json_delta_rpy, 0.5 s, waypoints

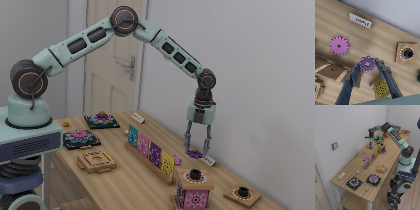R 549 -308 126, 1 0 -100, 46 -89 1, 55. Base. Camera -448 -1085 723, 66 67 -33, 73 -67 10

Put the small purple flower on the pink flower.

{"arm": {"position": {"x": -49.5, "y": 127.8, "z": 38.4}, "rotation": {"roll": -0.1, "pitch": 0.4, "yaw": 2.1}, "grip": 0.30}}
